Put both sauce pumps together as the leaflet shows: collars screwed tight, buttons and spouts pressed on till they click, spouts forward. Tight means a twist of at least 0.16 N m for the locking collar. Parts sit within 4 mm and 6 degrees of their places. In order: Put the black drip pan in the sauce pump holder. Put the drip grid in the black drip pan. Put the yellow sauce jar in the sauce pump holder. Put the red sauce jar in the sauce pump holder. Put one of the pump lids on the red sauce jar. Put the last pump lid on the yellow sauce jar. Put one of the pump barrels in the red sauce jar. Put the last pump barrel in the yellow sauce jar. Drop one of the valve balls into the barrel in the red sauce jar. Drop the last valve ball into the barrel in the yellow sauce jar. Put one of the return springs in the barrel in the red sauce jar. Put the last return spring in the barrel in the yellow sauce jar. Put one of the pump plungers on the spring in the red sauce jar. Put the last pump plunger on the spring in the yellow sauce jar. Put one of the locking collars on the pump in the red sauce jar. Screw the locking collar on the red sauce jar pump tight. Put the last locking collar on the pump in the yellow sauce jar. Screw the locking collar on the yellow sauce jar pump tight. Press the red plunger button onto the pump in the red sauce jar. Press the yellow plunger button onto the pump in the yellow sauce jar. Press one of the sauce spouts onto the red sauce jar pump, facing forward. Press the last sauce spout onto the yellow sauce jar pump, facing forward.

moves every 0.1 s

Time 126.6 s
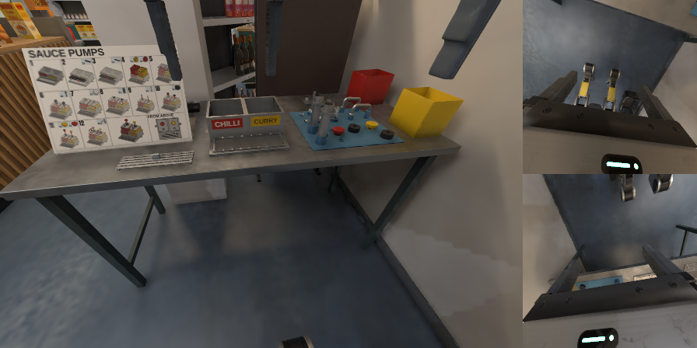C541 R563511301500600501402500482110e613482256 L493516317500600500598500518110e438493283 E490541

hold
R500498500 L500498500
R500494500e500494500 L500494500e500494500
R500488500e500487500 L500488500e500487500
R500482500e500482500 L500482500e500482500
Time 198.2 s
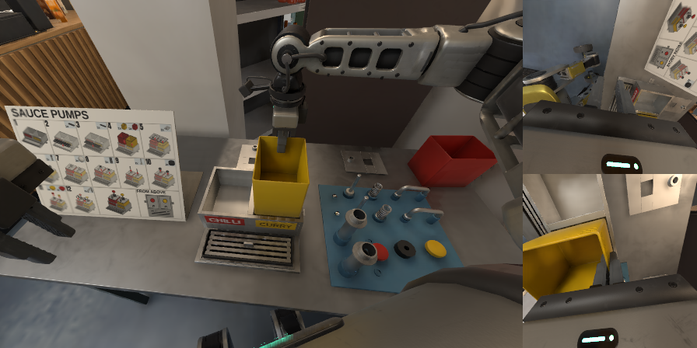C549 R517580340500600500509500600002e585522317 L439560271500600500509500600022e380511230 E483549

R500505500
R500505500
R499505500
hold
R500501500
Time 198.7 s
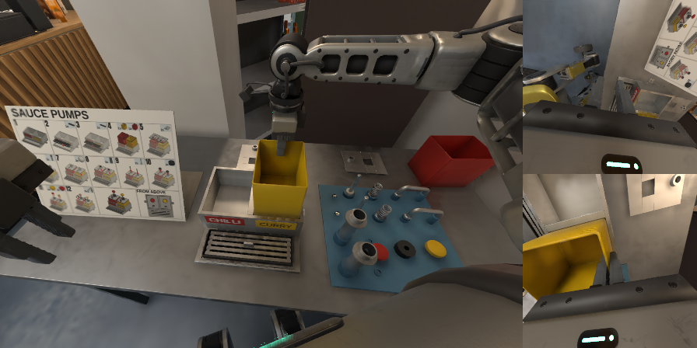C549 R517582340500600500509500600002e585523317 L439560271500600500509500600022e380511230 E483549

hold
hold
R500505499
R500512499
R500520500
R500525500
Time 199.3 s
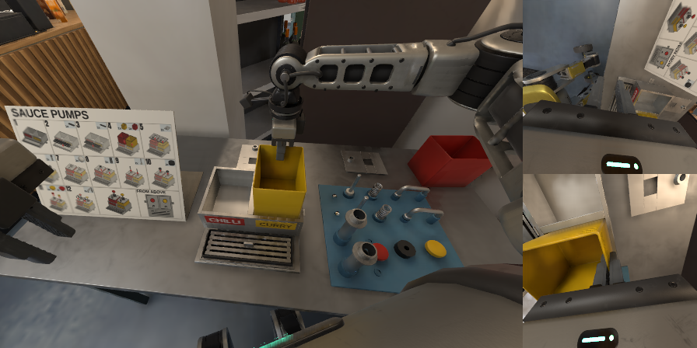C549 R517586340500600500509500600002e585525317 L439560271500600500509500600022e380511230 E483549

R500526500
R500524500
R500518500
R501511500
R500504500
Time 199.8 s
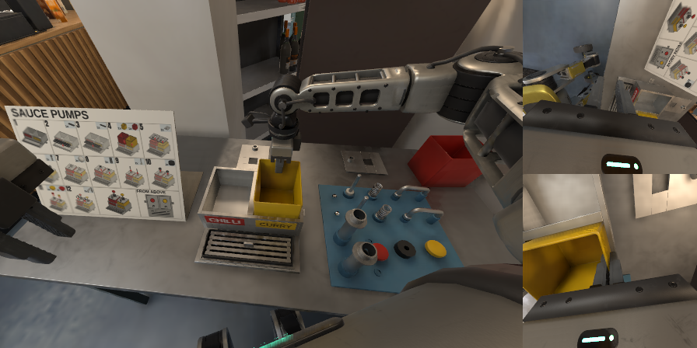C549 R517599340500600500509500600002e584531317 L439560271500600500509500600022e380511230 E483549

hold
hold
hold
R500500500500500500531
hold
hold
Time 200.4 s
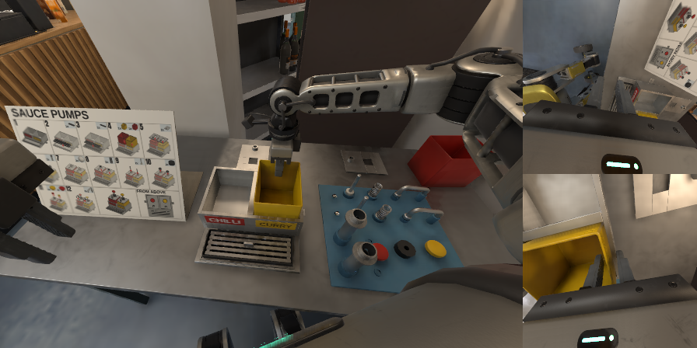C549 R517600340500600500509500600024e584531317 L439560271500600500509500600022e380511230 E483549

hold
R500499499
R500492499
R500482500
R501470501e501483499
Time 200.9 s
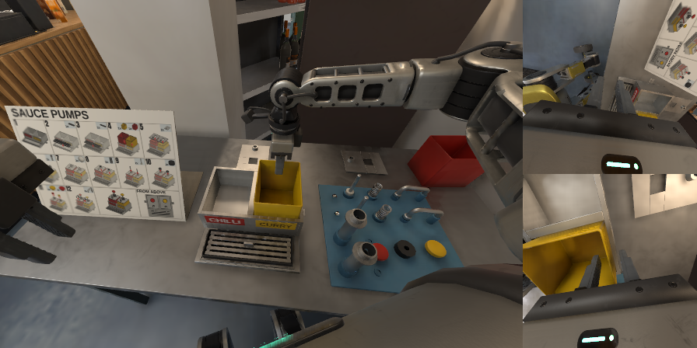C549 R517594340500600500509500600033e584529317 L439560271500600500509500600022e380511230 E483549

R502462501500501500500
R508464501500504500500
R518471503500507500500
R532482506500512500500
R544492507499517499500
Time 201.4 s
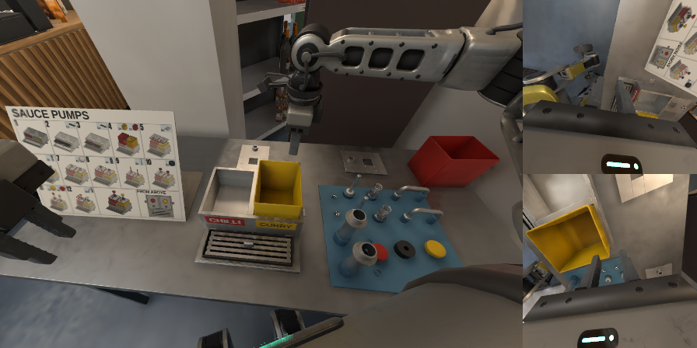C549 R525579342500600501520499598033e592522313 L439561271500600500509500600022e380511230 E483549

R553498509499520499500
R557500510500522500500
R559500510500522500500
R559499510500522500500
R559499510500523499500
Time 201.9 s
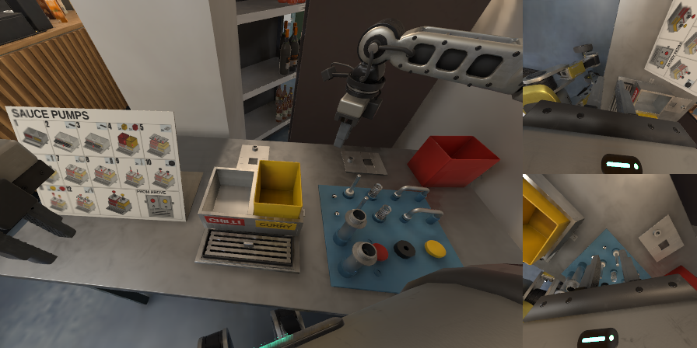C549 R559578348499600500561500579033e611524299 L439560271500600500509500600022e380511230 E483549

R558500510500523499500
R558500510500522500500
R559499510500522500500
R559499510500522499500
R558499510500522499500
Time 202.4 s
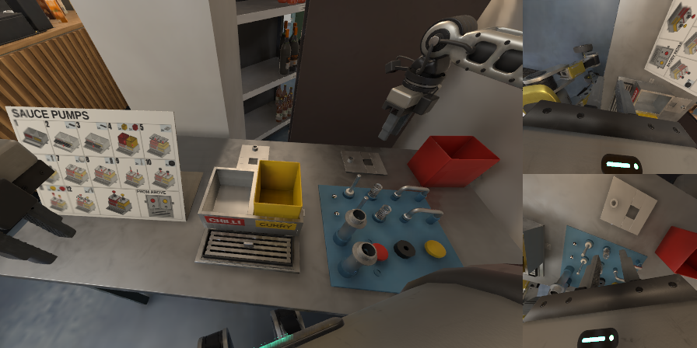C549 R592578353500600500589500546033e620526288 L439560271500600500509500600022e380511230 E483549

R558500511500522499500
R559500511500523499500
R559499510500523500500e500497499
R558499510501522500500e497496504
R554499510501520499500e493497510
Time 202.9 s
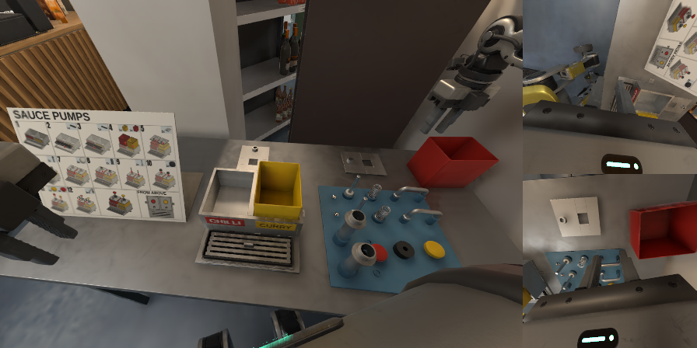C549 R625579359499600500600501504033e621526286 L439561271500600500509500600022e380511230 E483549

R549501509500518499500e490498515
R535505508500514499500
R521511505501508499500
R509514503501503499500
R503515502
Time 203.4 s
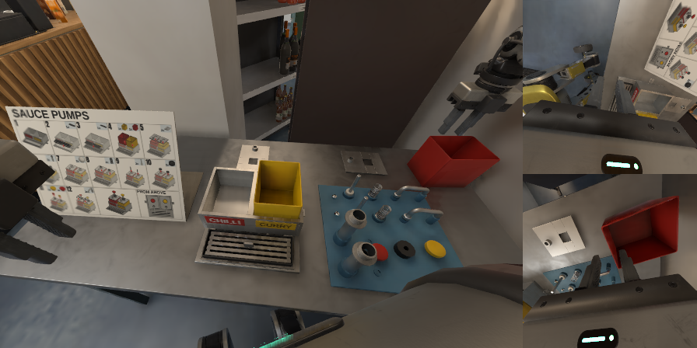C549 R639583361500600500599500486033e617526292 L439561271500600500509500600022e380511230 E483549

R500509501
hold
R499500500
hold
hold
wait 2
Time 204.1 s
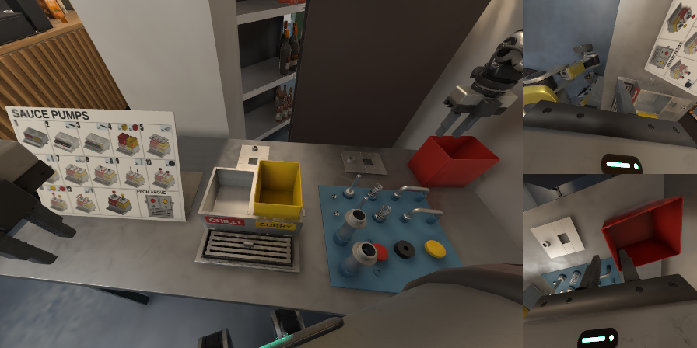C549 R638584362500600500599500486033e617527292 L439561271500600500509500600022e380511230 E483549

R500505497500495500500
R500512494500490500500
R501523494500491500500
R500531496500494500500
R500531498500497500500
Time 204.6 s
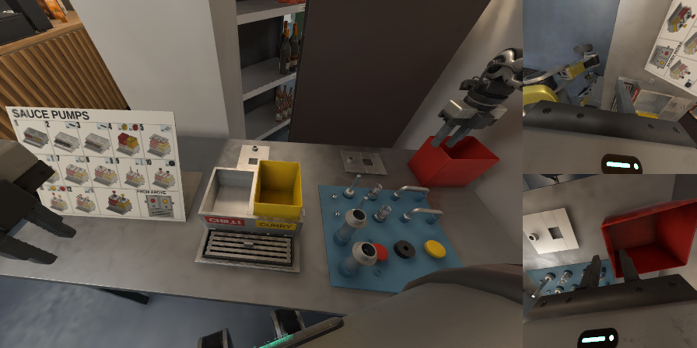C549 R638594359500600500600500499033e618529290 L439561271500600500509500600022e380511230 E483549

R500526500
R500518500
R499512500
R500506500
hold
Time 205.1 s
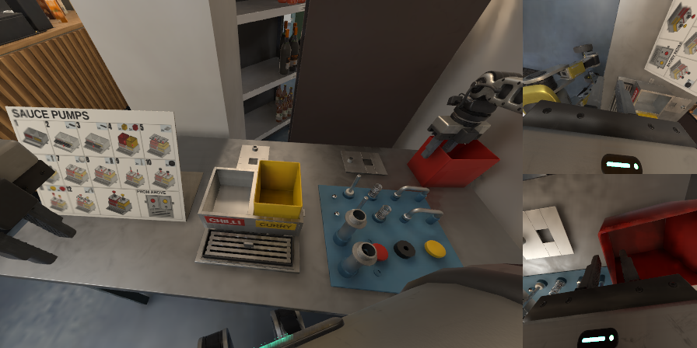C549 R638603359500600500600500499033e617532292 L439561271500600500509500600022e380511230 E483549

hold
hold
R500499500500500500466
hold
R500500500
hold
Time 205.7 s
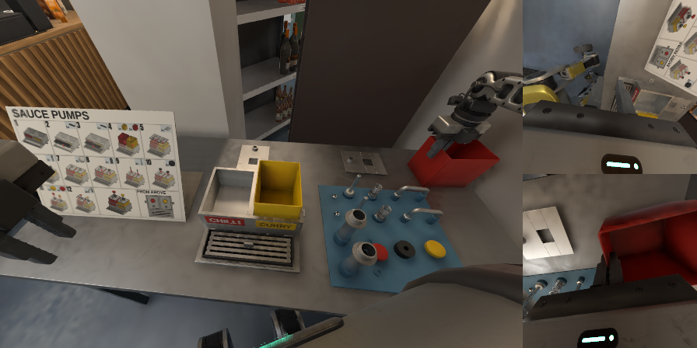C549 R638603359500600500600500499002e617532292 L439561271500600500509500600022e380511230 E483549

R500495500
R500487500
R496474500500499500500
R489461499500497500500
R476459498500494500500
